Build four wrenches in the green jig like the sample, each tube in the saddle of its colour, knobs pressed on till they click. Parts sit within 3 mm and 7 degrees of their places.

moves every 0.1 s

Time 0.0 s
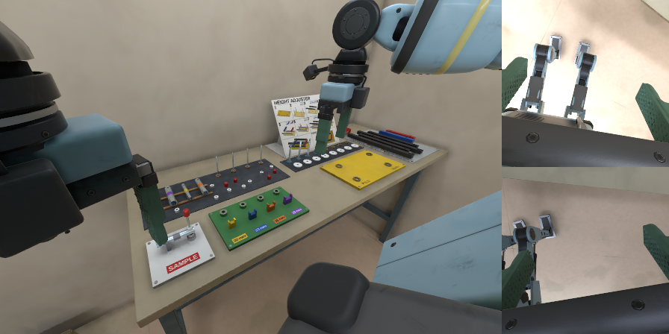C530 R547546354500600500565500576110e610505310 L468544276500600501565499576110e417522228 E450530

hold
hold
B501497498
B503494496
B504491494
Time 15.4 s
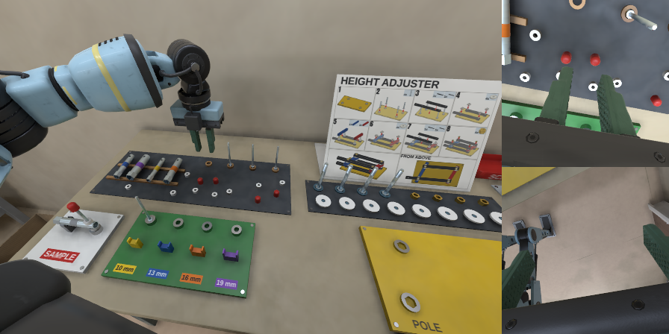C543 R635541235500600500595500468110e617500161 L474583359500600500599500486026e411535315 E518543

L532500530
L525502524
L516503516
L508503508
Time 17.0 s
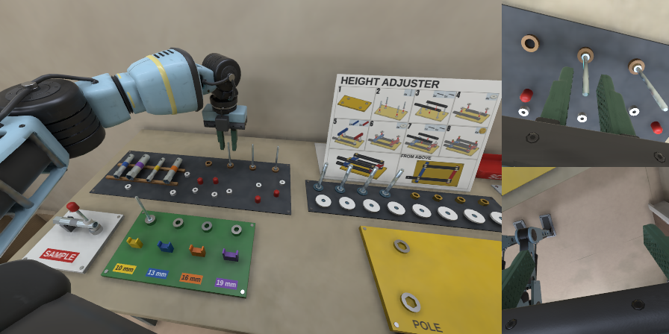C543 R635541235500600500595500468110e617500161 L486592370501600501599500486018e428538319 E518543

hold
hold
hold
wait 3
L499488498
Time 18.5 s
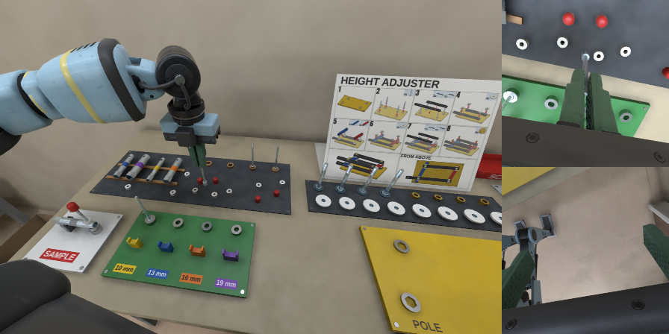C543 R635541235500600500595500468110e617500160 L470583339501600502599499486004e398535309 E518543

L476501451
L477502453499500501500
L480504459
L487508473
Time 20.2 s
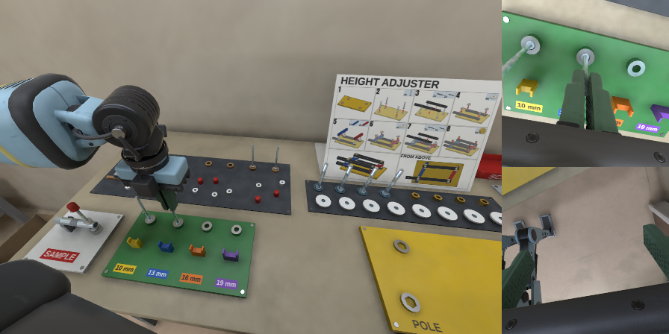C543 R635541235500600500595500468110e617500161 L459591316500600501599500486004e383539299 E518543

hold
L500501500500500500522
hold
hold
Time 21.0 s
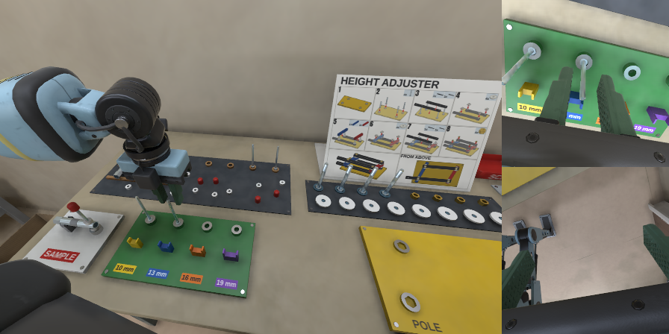C543 R635541235500600500595500468110e617500161 L459588320500600501599500486026e383538300 E518543

L515488535e520492515
L523491539e529494520
L531495537e534496522
L535498535e538496521
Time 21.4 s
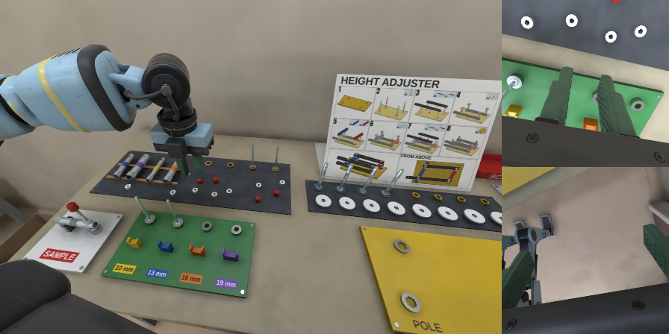C543 R635541235500600500595500468110e617500160 L471584336500600500599500486026e395535308 E518543

L536499535e540495519
L536499534
L537498534
L537499534500500499500
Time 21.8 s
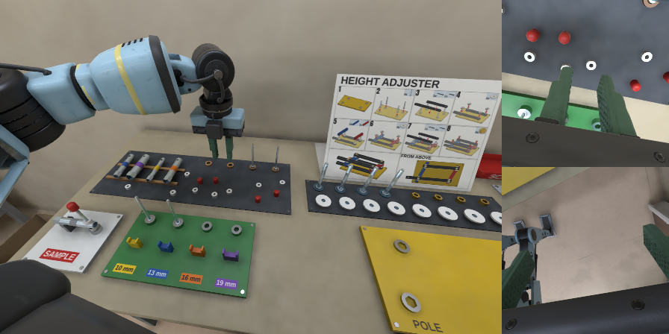C543 R635541235500600500595500468110e617500161 L487584351500600500599500486026e415534316 E518543

L536498534
L534499533
L532500530
L526501524
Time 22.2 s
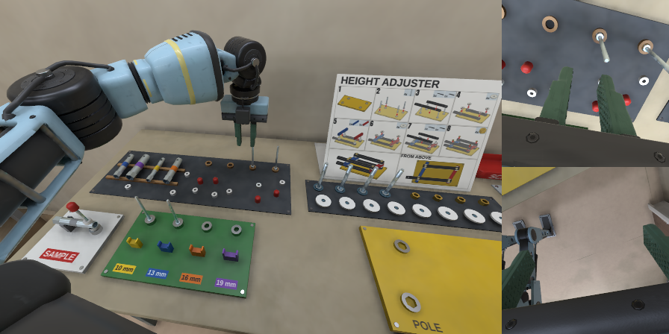C543 R635541235500600500595500468110e617500160 L501583364500600499599500486026e436534319 E518543

L517503515
L508504508
hold
L501500501
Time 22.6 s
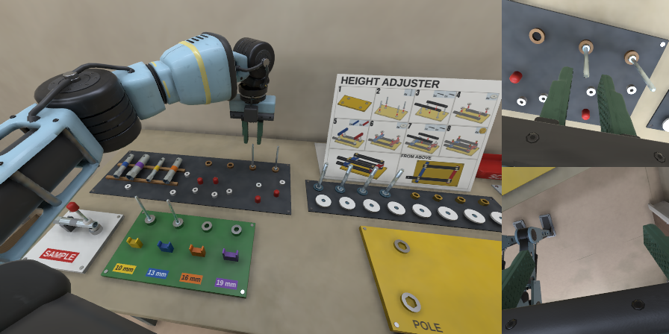C543 R635541235500600500595500468110e617500161 L504584367500600500599500486026e444535319 E518543

hold
hold
L500511500
L500520501
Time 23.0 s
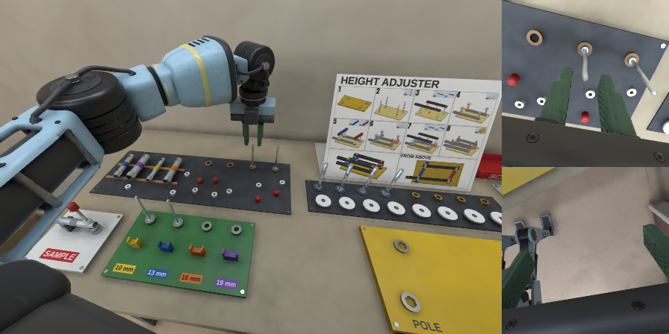C543 R635541235500600500595500468110e617500161 L505588368500600500599500486026e444536319 E518543

L500520501
L500512500
L500506499
hold
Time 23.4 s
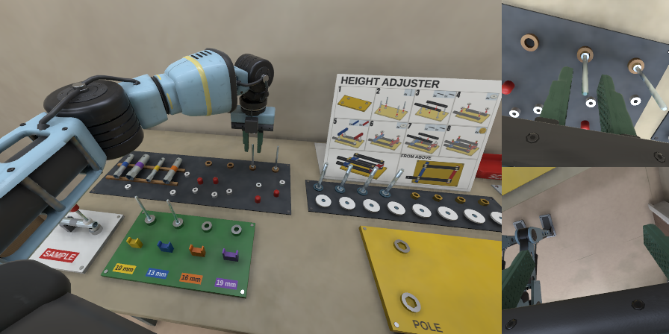C543 R635541235500600500595500468110e617500161 L505592368500600500599500486026e444539319 E518543

hold
L500500500500500500474
hold
hold
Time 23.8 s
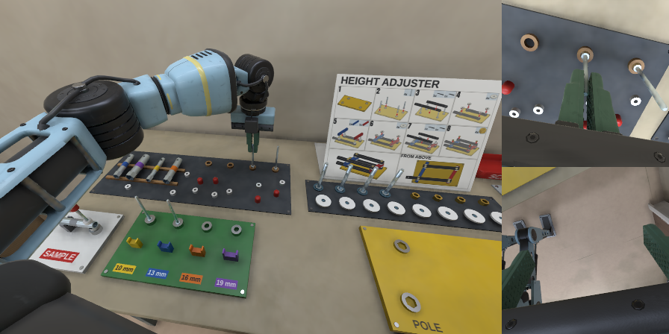C543 R635541235500600500595500468110e617500161 L505592368500600500599500486005e444539319 E518543

hold
hold
hold
L499488498
L497478494
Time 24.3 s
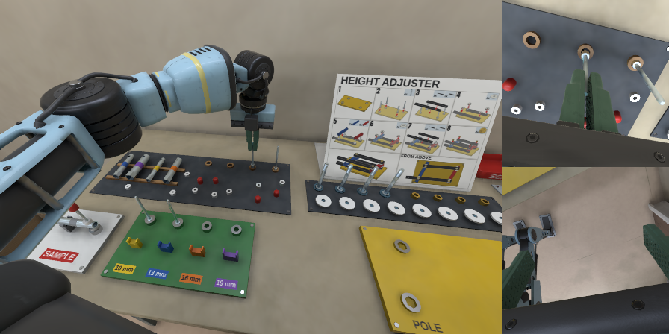C543 R635541235500600500595500468110e617500160 L504589367501600500599499486004e443538319 E518543

L490482480
L482493466e461491500
L477497458
L476497454
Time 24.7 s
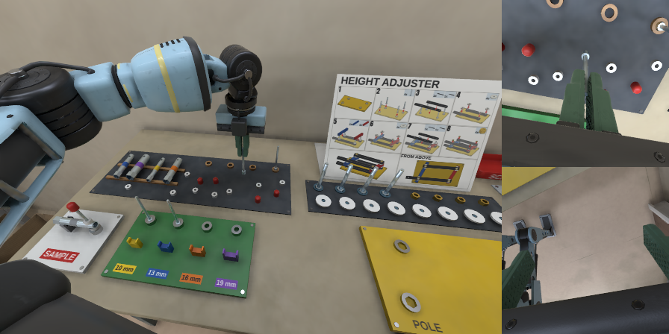C543 R635541235500600500595500468110e617500160 L496585352501600501599499486004e428534318 E518543

L476497452
L476497451
L475497451
L475497451
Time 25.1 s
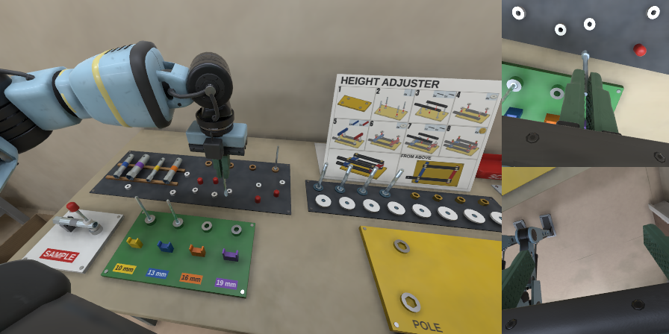C543 R635541235500600500595500468110e617500161 L485584330501600501599499486004e411534315 E518543

L477499453e472495488
L478501456500500501500e474495488
L483505467e483503492
L491510482e489505496
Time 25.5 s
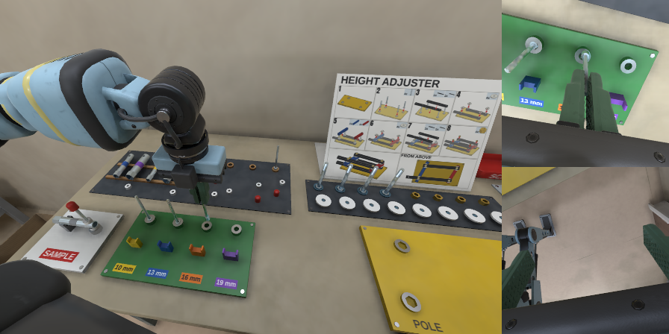C543 R635540235500600500595500468110e617500161 L477585314501600501599500486004e399533310 E518543

L497510493e497504499
L499505498499500500500
L500501499
hold
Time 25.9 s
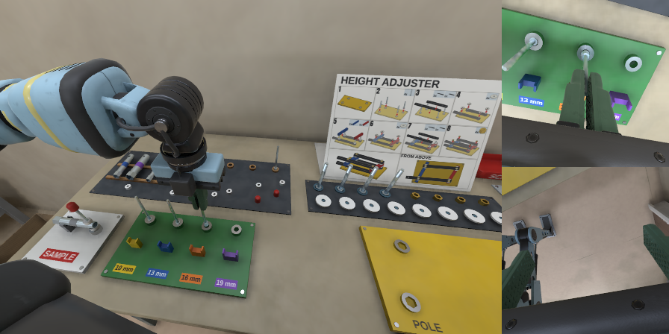C543 R635541235500600500595500468110e617500161 L476587313501600500599499486004e398534310 E518543

hold
L500501500
L500502500
L500504500
L500505500
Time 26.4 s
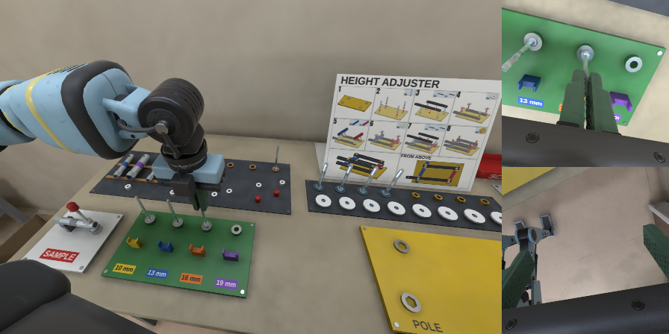C543 R635541235500600500595500468110e617500161 L476588313501600500599499486004e398535310 E518543

L500507500
L500508500
L500506500
hold
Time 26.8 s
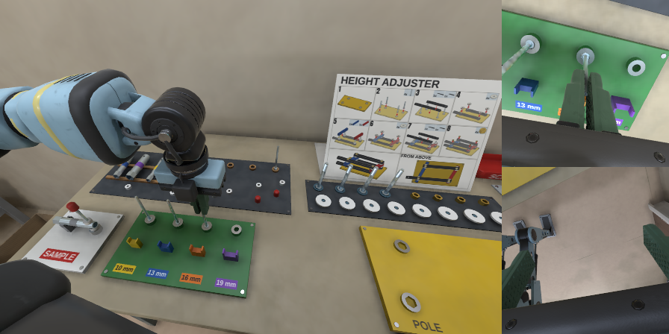C543 R635541235500600500595500468110e617500161 L476590313501600500599499486004e398536310 E518543

hold
L500501500500500500522
hold
hold
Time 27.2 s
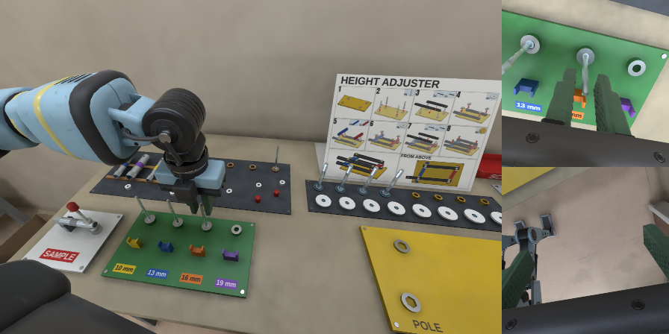C543 R635541235500600500595500468110e617500160 L476591313501600500599500486027e398536310 E518543

hold
L500498502
L501491510
L504486520
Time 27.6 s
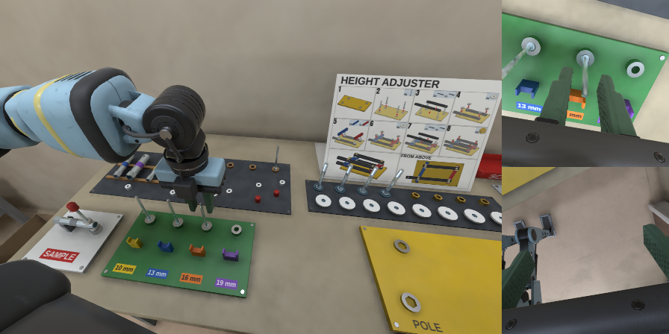C543 R635541235500600500595500468110e617500161 L477589315501600500599500486026e399536310 E518543

L512487530
L520490538e524494510
L528494539e534494513
L534497536e538497513
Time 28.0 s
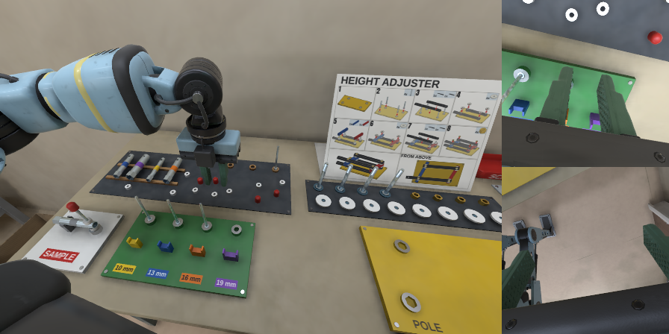C543 R635541235500600500595500468110e617500160 L485585330500600500599500486026e409534314 E518543

L537499535e541499512
L537500534e543499510
L537499534
L536499534
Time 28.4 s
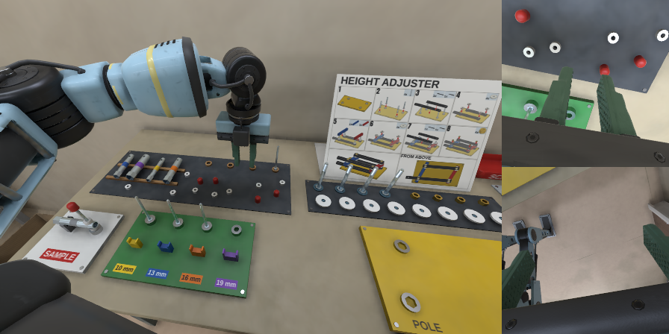C543 R635541235500600500595500468110e617500161 L501584345500600500599500486026e428533318 E518543

L537498535
L536499534
L533500530
L529500526
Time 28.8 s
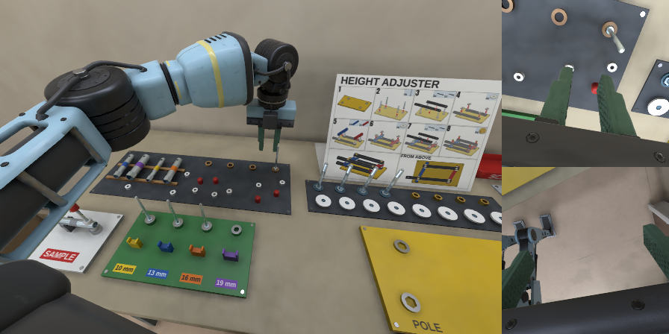C543 R635541235500600500595500468110e617500161 L517583359500600500599500486026e452534317 E518543

L521501519
L512503512
L505503506
L502502502
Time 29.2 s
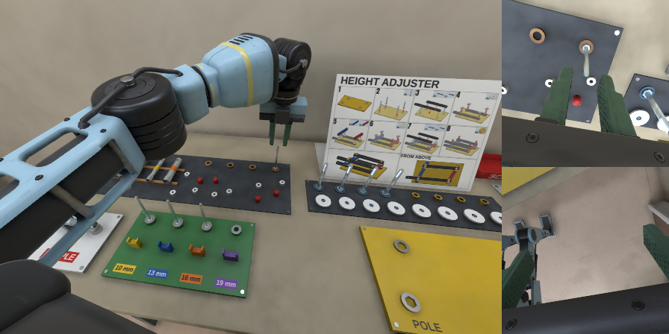C543 R635541235500600500595500468110e617500161 L523584365500600500599500486026e465535314 E518543

hold
hold
L500510500
L500520500
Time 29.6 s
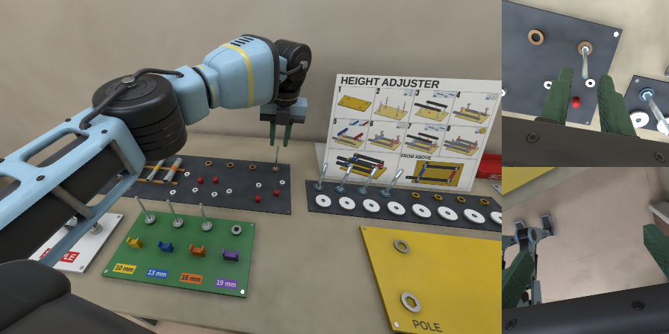C543 R635541235500600500595500468110e617500161 L523586365500600501599500486026e464536314 E518543

L500519500
L500512501
L500506500
hold
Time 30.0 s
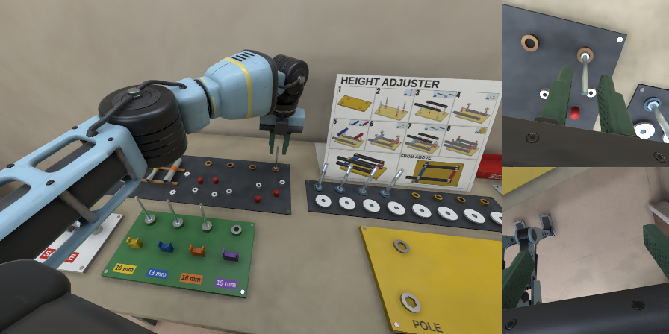C543 R635541235500600500595500468110e617500161 L523592365500600501599500486026e464539315 E518543

hold
L499500500500500500474
hold
hold
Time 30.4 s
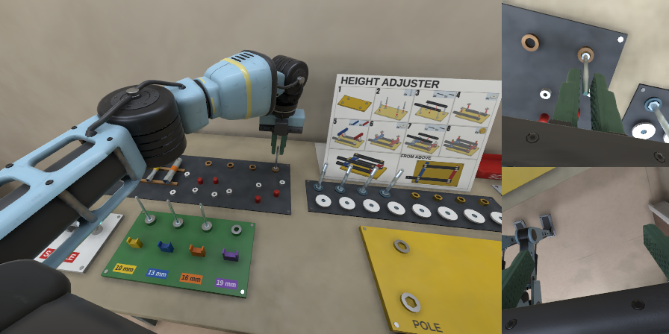C543 R635541235500600500595500468110e617500161 L523592365500600501599500486006e463539315 E518543

hold
hold
hold
L499488498
L498478495
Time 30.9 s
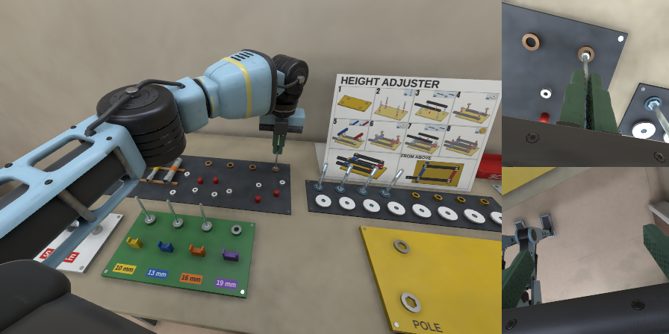C543 R635541235500600500595500468110e617500160 L523590365500600501599500486004e463538315 E518543

L492481485
L487491474
L483496470
L481496464
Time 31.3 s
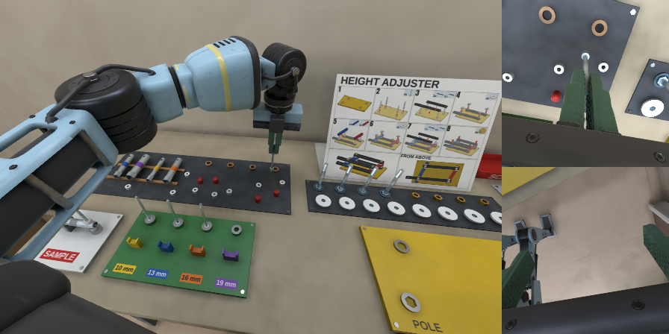C543 R635541235500600500595500468110e617500160 L518585355500600501599500486004e449535318 E518543

L478496457e458492503
L476497453
L475498451
L475499451
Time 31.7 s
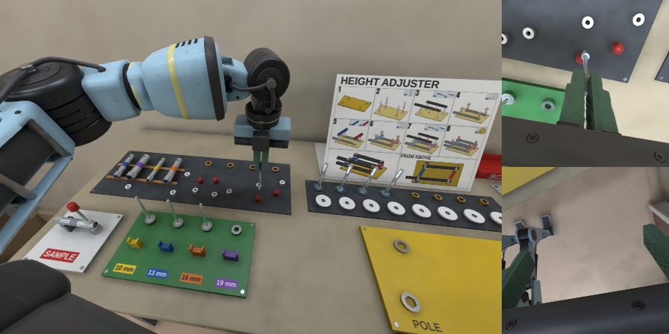C543 R635541235500600500595500468110e617500161 L508583335501600501599499486004e431532318 E518543

L475500451
L476502453
L477503456e475499495
L484507468e483498496
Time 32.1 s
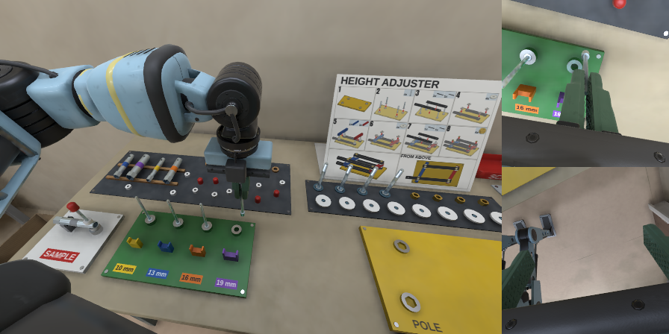C543 R635541235500600500595500468110e617500161 L497584315501600501599499486004e419532317 E518543

Re500502501 L491511483e492503498
L497509493
hold
hold
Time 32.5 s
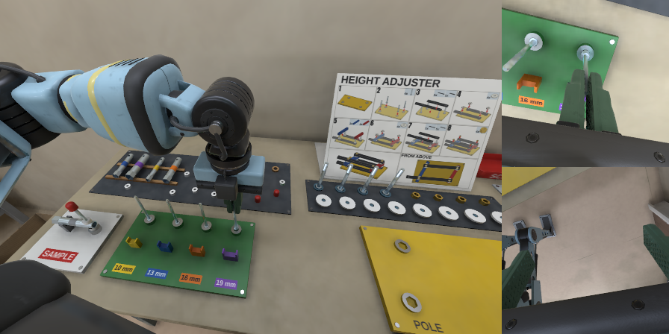C543 R635540235500600500595500468110e617500160 L494586310501600500599499486004e416532316 E518543

hold
L500501500
L500503500
L500504500
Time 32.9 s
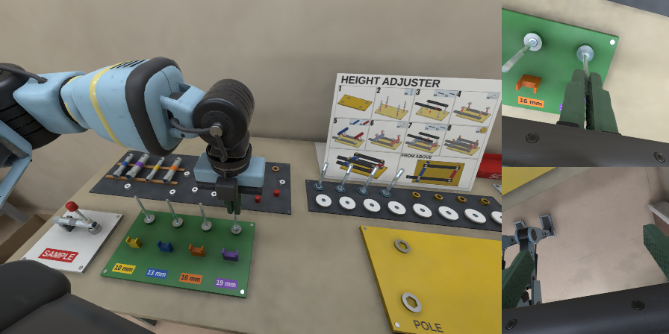C543 R635540235500600500595500468110e617500160 L494587310501600500599499486004e416533316 E518543

L500506500
L500507500
L500507500
L500504500
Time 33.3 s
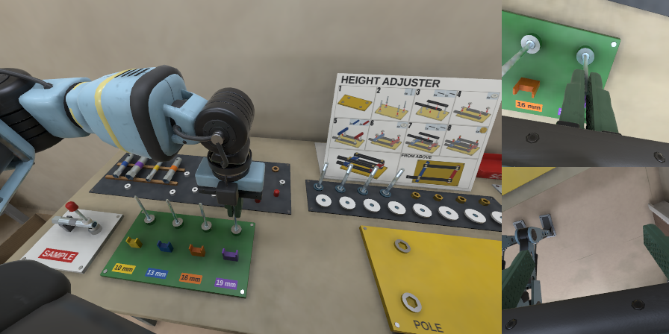C543 R635540235500600500595500468110e617500160 L494590310501600500599499486004e416534316 E518543

hold
L500501500
hold
L500501500500500500522
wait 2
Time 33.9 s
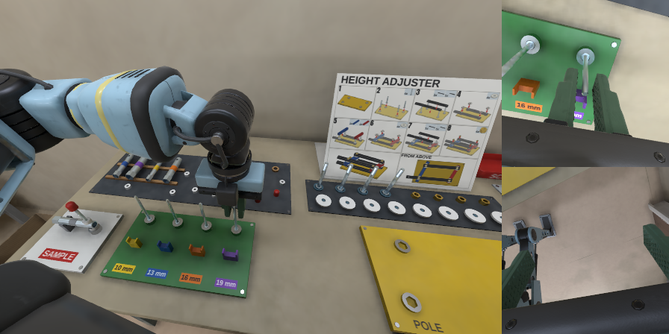C543 R635540235500600500595500468110e617500160 L494590310501600500599499486024e416534316 E518543

hold
L500498501
L501492509
L502488519
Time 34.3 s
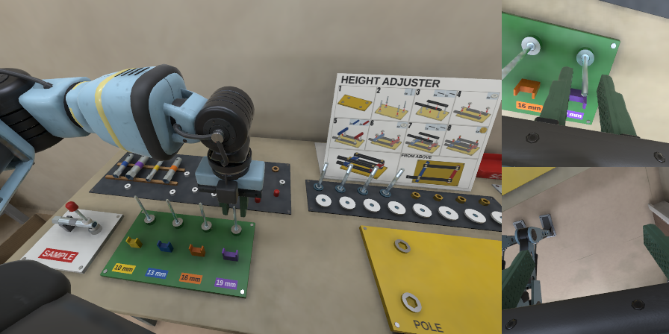C543 R635540235500600500595500468110e617500161 L494589312501600500599499486026e416534316 E518543

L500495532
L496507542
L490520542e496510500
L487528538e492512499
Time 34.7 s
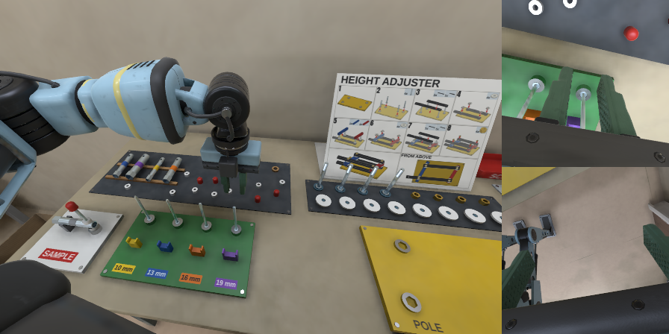C543 R635540235500600500595500468110e617500160 L494590326500600500599500486026e416536316 E518543

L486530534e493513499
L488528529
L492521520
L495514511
